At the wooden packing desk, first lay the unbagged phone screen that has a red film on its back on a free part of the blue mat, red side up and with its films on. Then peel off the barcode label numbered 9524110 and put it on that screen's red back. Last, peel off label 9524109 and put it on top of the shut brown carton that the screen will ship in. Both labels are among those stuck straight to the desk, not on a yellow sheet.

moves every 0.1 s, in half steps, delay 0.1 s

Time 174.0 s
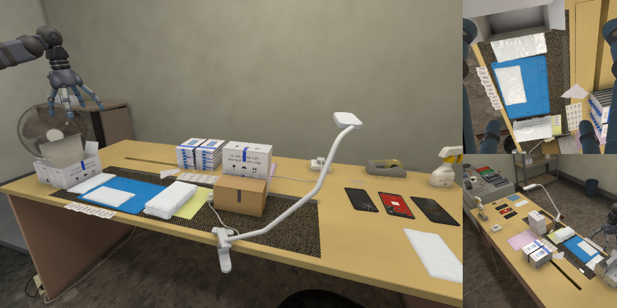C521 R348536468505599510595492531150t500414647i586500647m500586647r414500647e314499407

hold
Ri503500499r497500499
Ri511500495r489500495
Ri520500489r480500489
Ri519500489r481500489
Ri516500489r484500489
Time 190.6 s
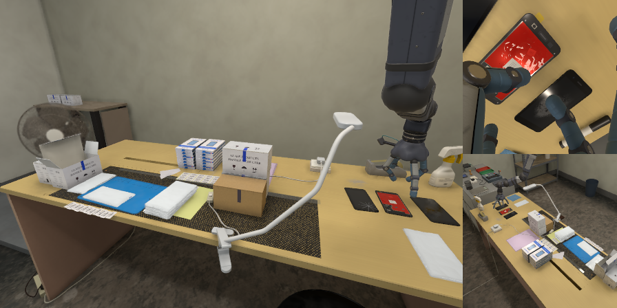C521 R654588429511599510597492475040t500471645i597500641m500527645r403500641e598512378

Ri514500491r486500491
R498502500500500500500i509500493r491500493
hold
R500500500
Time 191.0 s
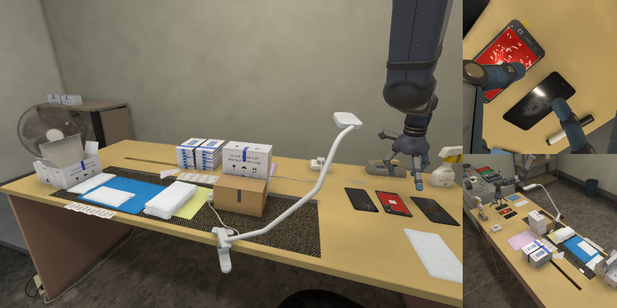C521 R654587430511599511597492476046t500469646i613500631m500531646r387500631e599511379

R498502498t500496500m500504500
R497506497500502502500t500493500m500507500
R493512492497502503500t500490500m500510500
R488520487495502503500t500490500m500511500
R481530484495504505500t500490500m500511500
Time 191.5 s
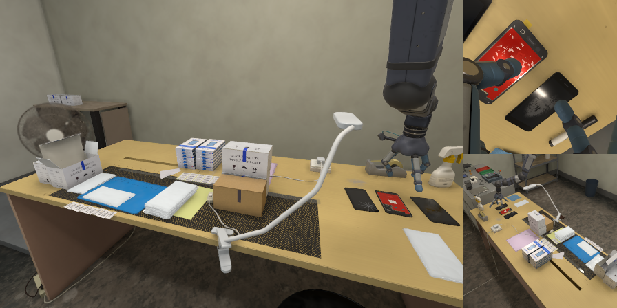C521 R653589429510599509597493475063t500460647i614500630m500539646r386500630e599511379

R478536481494506507500
R480536479494508507500
R479538477494508509500
R478536477494506507500
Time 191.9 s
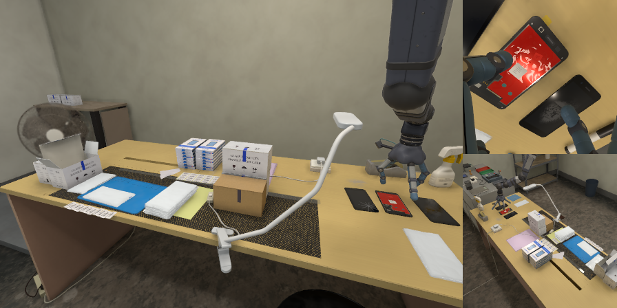C521 R648597424505600505595496470079t500452647i614500630m500548646r386500630e599511379

R482532482494504507500
R483526486495504505500
R492516490497504503500
R493510492
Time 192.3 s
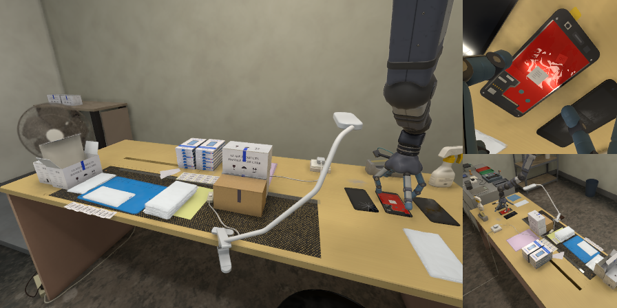C521 R645603421501600501594499467080t500452647i614500630m500548646r386500630e600511380

R498504498
hold
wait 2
R500502500
R500506500
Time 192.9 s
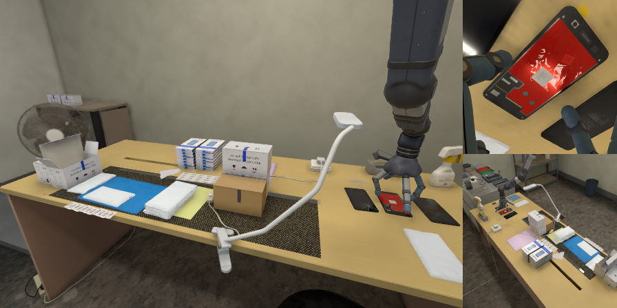C521 R644604420500600500594500467080t500452647i614500630m500548646r386500630e600511380

R500510500498500500500
R500512500
R502510500
R500510500
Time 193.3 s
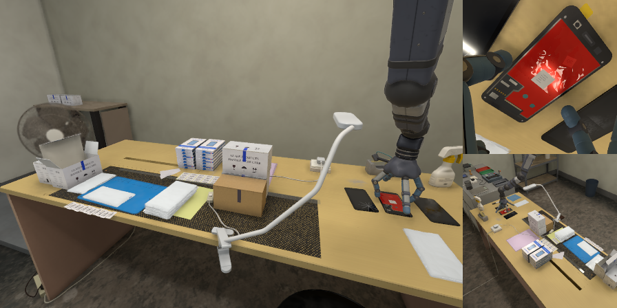C521 R644606420500600500594500467080t500452647i614500630m500548646r386500630e602510381

R500510500
R500508500
R500506500
R500506500
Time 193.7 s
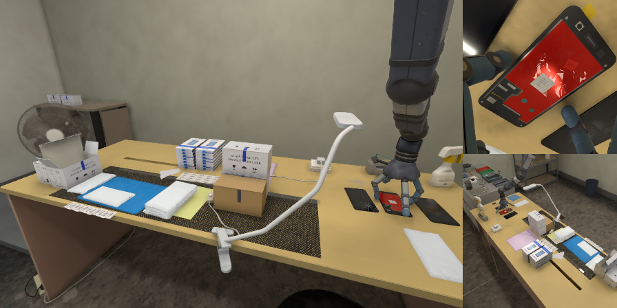C521 R644608420500600500594500467080t500452647i614500630m500548646r386500630e603509383

R500508500
R500508500
R500500500
hold
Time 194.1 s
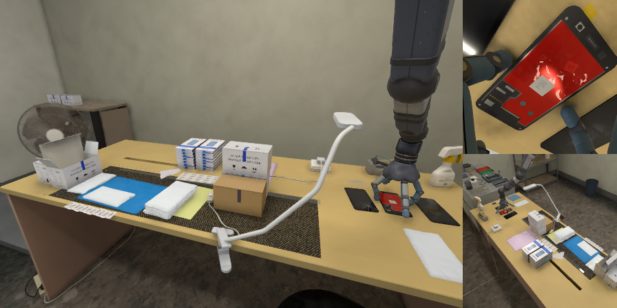C521 R644609420500600500594500467080t500452646i614500630m499548646r386500630e604508383

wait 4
Rm500501501
R498502500
R498506500t500501500m500500501
Rt500504500m500496500
Rt500508500m501493500
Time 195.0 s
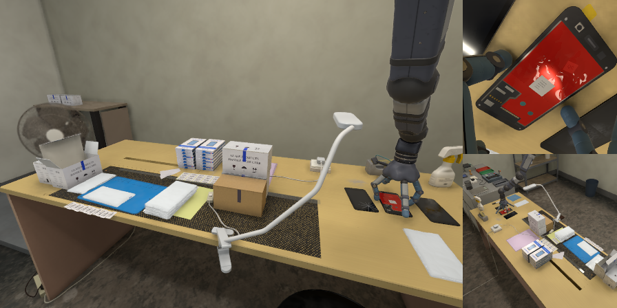C521 R644609420501600500594499467080t500452646i614500630m499548647r386500630e603508383

Rt500511500m501489500
R498504498t500512500m501488500
Rt500512500m501488500
R497502497t500504499m500495499
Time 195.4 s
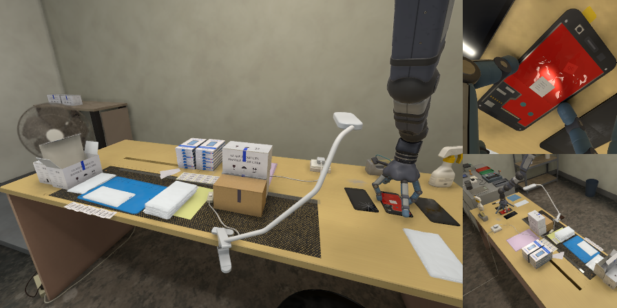C521 R645609420500600500594499467060t500464647i614500630m500540647r386500630e604508383

Rt500507498i498500501m500488497r501500501
Rt500508497i496500503m500487496r504500503
Ri495500504m500486496r506500505
Rt500510497i497500502m500485496r506500504
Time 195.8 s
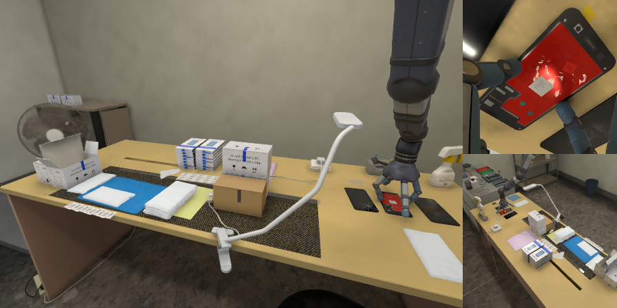C521 R644609420500600500594500467059t500464646i607500636m500539647r390500633e603508383

Rt500511497i499500501m500483495r506500505
Ri499500500m500482495r507500505
R500500500t500513496i499500500m500481494r507500504
R498500500i499500501m500479494r504500503
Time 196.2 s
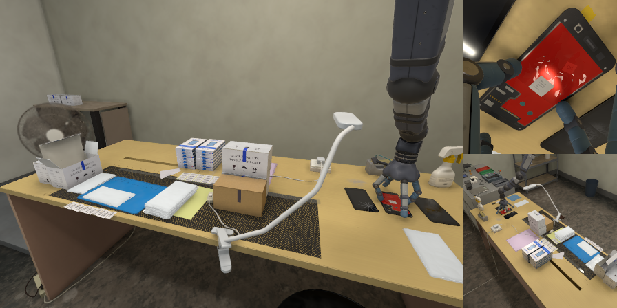C521 R644609420500600500594500467059t500464646i603500638m500539647r398500639e603508383

R498500498t500514495i493500504m500479493r505500503
R500494498500498500500r505500503
R502484500i496500503r502500501
R503472505503498497500i496500502r502500501
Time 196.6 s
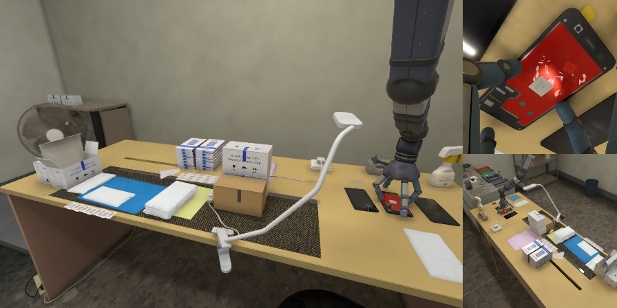C521 R644607420500600500595500468059t500464646i597500642m500539647r403500642e602509382

R507460508505496495500i497500501r503500501
R511450515508494493500i500500499
R523442528510492490500i498500501r503500501
R532438542511488488500i496500502r504500502
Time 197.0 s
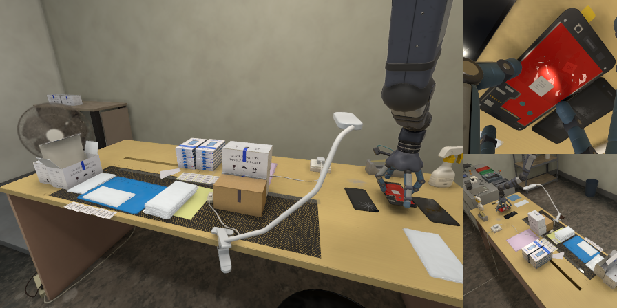C521 R647596424506600506596496472059t500464646i595500643m500539647r407500643e597512377

R539438556508484490500
R545436565508484490500
R544434569509484488500
R541434566509484488500
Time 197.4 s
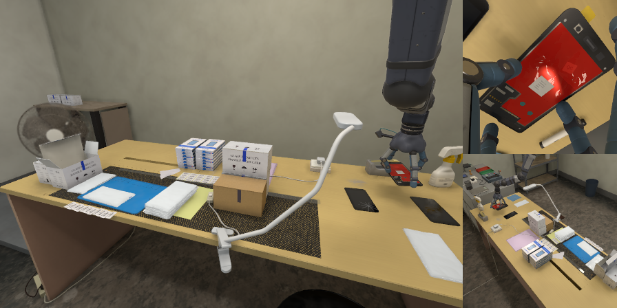C521 R657582437514598513598489483059t500464646i591500645m500539647r410500645e601509383

R540432568508484490500
R538428568506484489500
R534426567507484487500
R531424564509484488500
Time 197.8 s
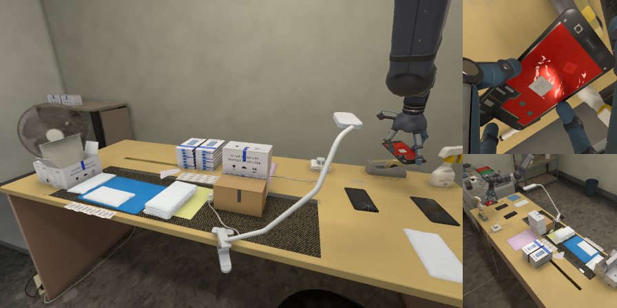C521 R665566452520596521598481494059t500464646i591500645m500539647r410500645e606503391

R529424562509484488500
R527420563507484487500
R521420562506484489500
R519426555506486489500
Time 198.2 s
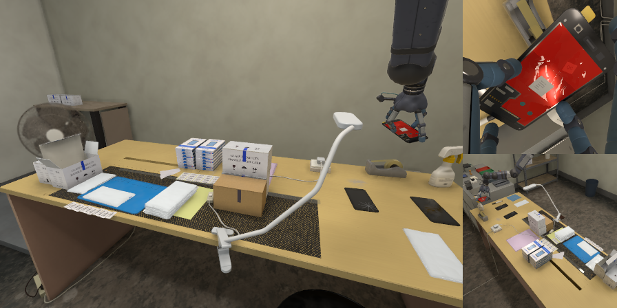C521 R671549467525592529596472505059t500464646i591500645m500539647r410500645e611496398

R516434547506488489500
R509450535506490493500
R508468520503494495500
R504484509
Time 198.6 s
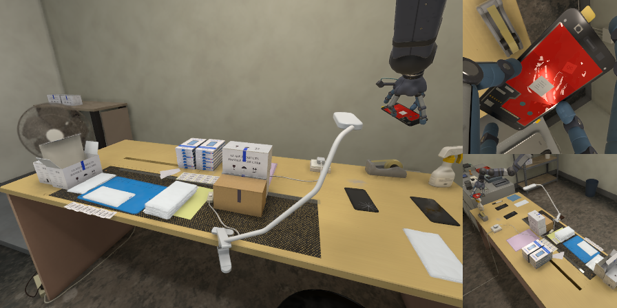C521 R674538474529589534593466511059t500464646i591500645m500539647r410500645e613492402

hold
hold
R500500500
hold
B500502500
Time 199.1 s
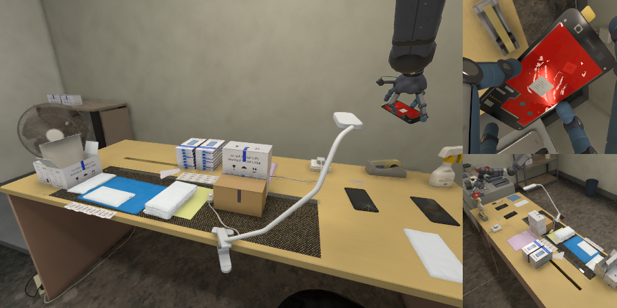C521 R674537475529589535593466511059t500464646i591500645m500539647r410500645e613491403

B499506500
R498500500500498500500 B497511500
B496516500
R500502500 B495522500
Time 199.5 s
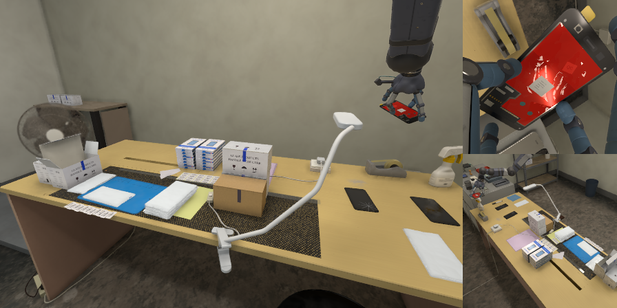C521 R670537475529589535593466512059t500464646i591500645m500539647r410500645e609492403

B494527500
B493532500
B492536500
B491541500
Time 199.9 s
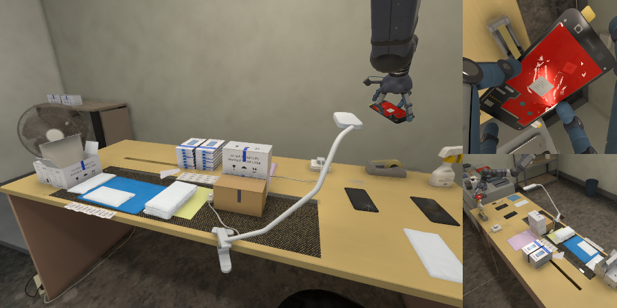C521 R658537477529589535593466512059t500464646i591500645m500539647r410500645e595491404

B490545501
B489549501
B488553500
B487557500
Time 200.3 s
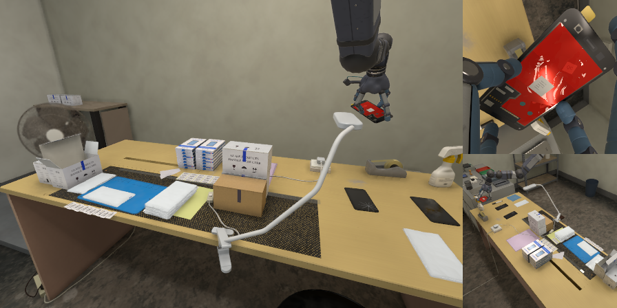C521 R637537479529589535593466512059t500464646i591500645m500539647r410500645e573491406

B486560500
B486562500
B486564500
B485566501
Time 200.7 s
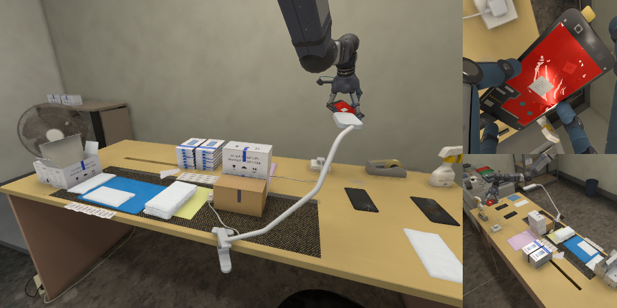C521 R609537481529589535593466512059t500464646i591500645m500539647r410500645e545491409

B484568501
B484570500
B484571500
B484572500
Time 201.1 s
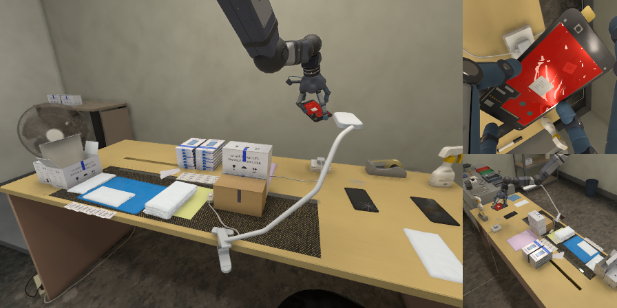C521 R578537484528589535593466512059t500464646i591500645m500539647r410500645e514491412

B484572500
B484571500
B484570501
B485570501
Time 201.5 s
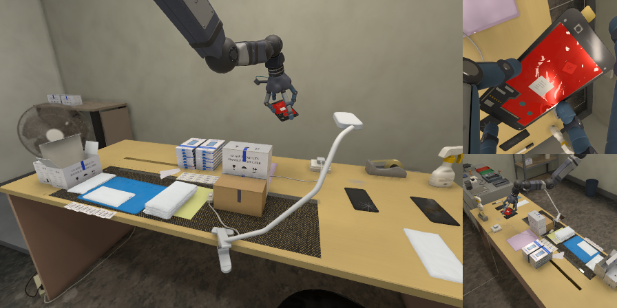C521 R546537487528589535593466512059t500464646i591500645m500539647r410500645e482491415

B485569500
B485566500
B485564500
B486562500
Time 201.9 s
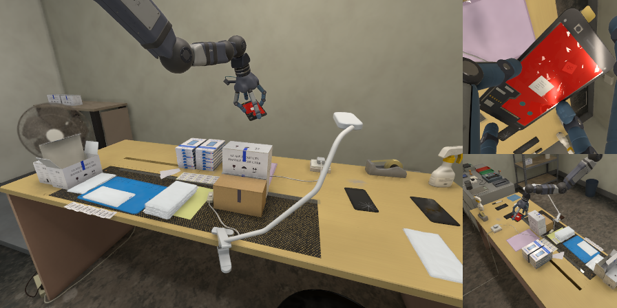C521 R515537490528589535593466512059t500464646i591500645m500539647r410500645e452491418

B487559500
B488555501
B488552501
B489549500
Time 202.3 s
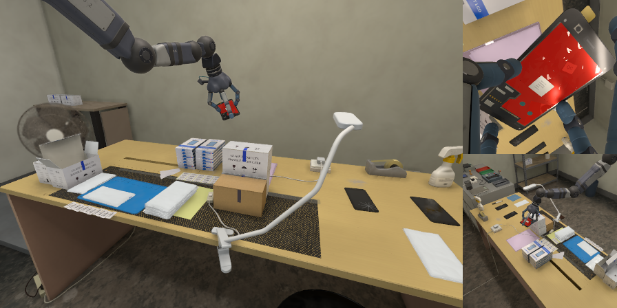C521 R489537493528589535593466512059t500464646i591500645m500539647r410500645e426491420

B490545500
B491540500
B492535500
B493531500
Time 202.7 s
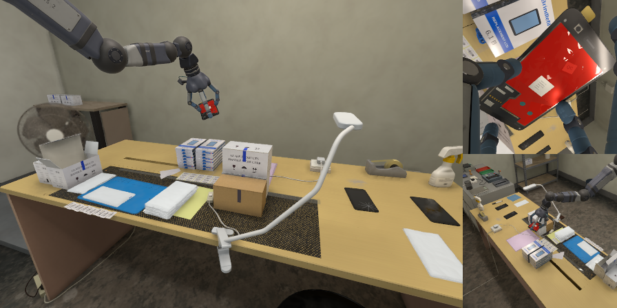C521 R469537495528589535593466512059t500464646i591500645m500539647r410500645e408491422

B494526500
B495521500
B497516500
B498510500
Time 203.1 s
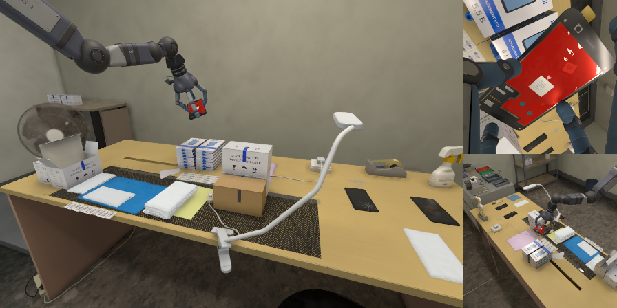C521 R458537495528589535593466512059t500464646i591500645m500539647r410500645e398491423

B499505500
hold
hold
hold
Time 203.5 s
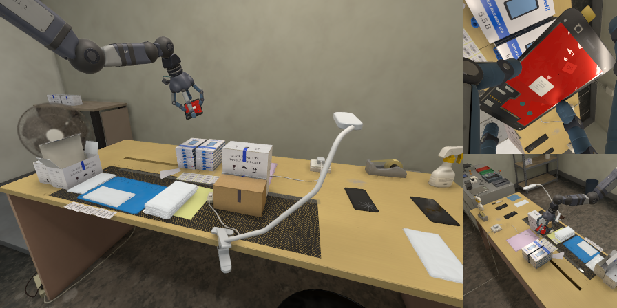C521 R456537496528589535593466512059t500464646i591500645m500539647r410500645e396491423

hold
R498500500
R493508496498496500500
R486518491496492499500
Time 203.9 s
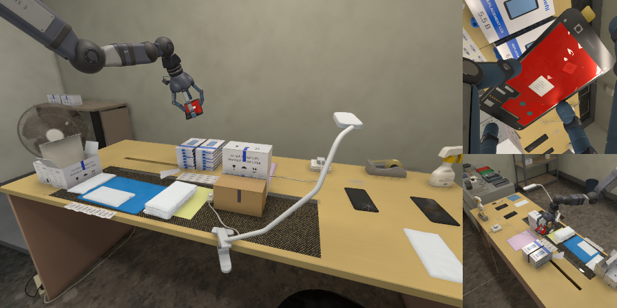C521 R456538495528589535593466513059t500464646i591500645m500539647r410500645e396492422

R471530481492484500500
R459542472488478499500
R449556464484474498500
R441562462482468498500
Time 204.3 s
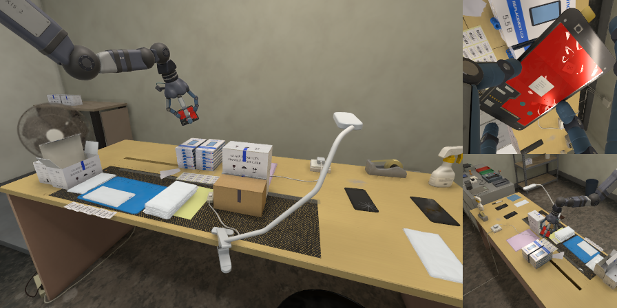C521 R447547490524592531589467530059t500464646i591500645m500539647r410500645e392498418

R440560458482466500500
R439560453484468500500
R439562451484468500500
R439564451484466500500
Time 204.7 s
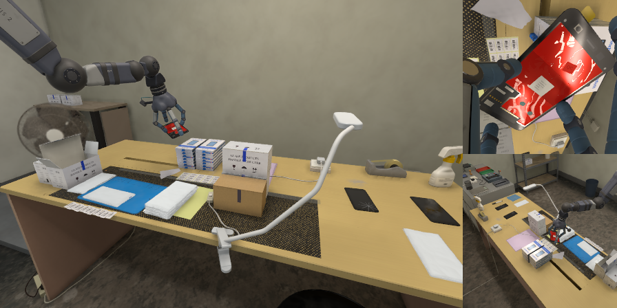C521 R433560479517596524578472556059t500464646i591500645m500539647r410500645e384506410

R442566450485466501500
R440570447485468501500
R439568445487468501500
R439566443487468503500
